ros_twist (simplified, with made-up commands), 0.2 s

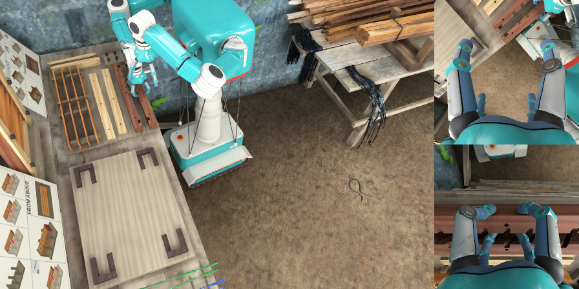R 407 24 47, -1 0 -100, 78 63 -1, 49, tips 0 -32 123, 32 0 123, 0 31 123, -31 0 123. L 415 235 343, 0 0 -100, 0 -100 0, 126, tips 0 73 123, 73 0 123, 0 -73 123, -73 0 123. Base. Camera 711 1201 1253, -32 -49 -81, -87 48 6

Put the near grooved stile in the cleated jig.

right_twist: {linear: {x: -0.001, y: 0.000, z: 0.003}, angular: {x: 0.00, y: 0.00, z: 0.00}}
right_gripper: {position: 0.033}
right_thumb: {thumb_x: 0.000, thumb_y: 0.014, thumb_z: -0.006}
right_index: {index_x: -0.016, index_y: 0.000, index_z: -0.011}
right_middle: {middle_x: 0.000, middle_y: -0.014, middle_z: -0.010}
right_ring: {ring_x: 0.016, ring_y: 0.000, ring_z: -0.008}
left_twist: {linear: {x: 0.000, y: 0.000, z: 0.000}, angular: {x: 0.00, y: 0.00, z: 0.00}}
left_gripper: {position: 0.126}
left_thumb: {thumb_x: 0.000, thumb_y: 0.000, thumb_z: 0.000}
left_index: {index_x: 0.000, index_y: 0.000, index_z: 0.000}
left_middle: {middle_x: 0.000, middle_y: 0.000, middle_z: 0.000}
left_ring: {ring_x: 0.000, ring_y: 0.000, ring_z: 0.000}
cmd_vel: {linear: {x: 0.000, y: 0.000}, angular: {z: 0.00}}
